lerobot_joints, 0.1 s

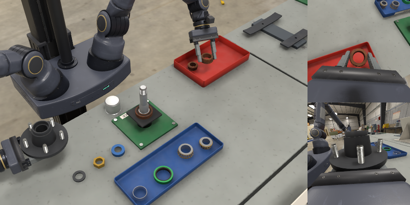R joints 70 44 32 92 35 90 46, 399 -315 114, 17 99 -1, 99 -17 -1, 77. L joints -1 16 -57 112 58 50 61, 414 421 93, 59 -27 -76, -42 -91 0, 54. Torso joints 494. Base. Camera 1170 -498 994, -55 45 -70, 64 76 -1
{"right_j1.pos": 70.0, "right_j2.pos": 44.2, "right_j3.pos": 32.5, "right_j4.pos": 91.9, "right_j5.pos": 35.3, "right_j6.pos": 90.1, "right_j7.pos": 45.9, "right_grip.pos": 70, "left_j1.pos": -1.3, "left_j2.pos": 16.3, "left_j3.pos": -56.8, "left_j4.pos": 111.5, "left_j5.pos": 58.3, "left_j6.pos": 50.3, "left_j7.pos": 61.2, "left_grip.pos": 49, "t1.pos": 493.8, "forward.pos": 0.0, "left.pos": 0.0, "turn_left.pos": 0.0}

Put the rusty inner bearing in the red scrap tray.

{"right_j1.pos": 70.2, "right_j2.pos": 44.2, "right_j3.pos": 32.7, "right_j4.pos": 92.0, "right_j5.pos": 35.9, "right_j6.pos": 90.8, "right_j7.pos": 45.9, "right_grip.pos": 61, "left_j1.pos": 5.5, "left_j2.pos": 21.8, "left_j3.pos": -52.4, "left_j4.pos": 114.7, "left_j5.pos": 70.0, "left_j6.pos": 47.4, "left_j7.pos": 51.4, "left_grip.pos": 40, "t1.pos": 494.8, "forward.pos": 0.0, "left.pos": 0.1, "turn_left.pos": 0.0}
